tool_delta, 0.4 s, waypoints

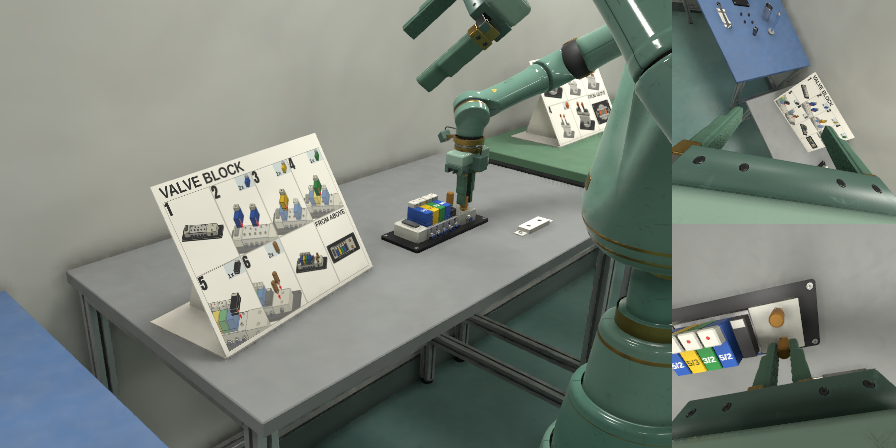R 305 558 1500, 0 100 0, 70 0 71, 16. L 99 114 788, -69 69 22, -5 -35 94, 110. Base. Camera 624, 0 38 92, 100 0 0

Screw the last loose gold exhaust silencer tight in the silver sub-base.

R500500500500500602484 L500500500 B500500500
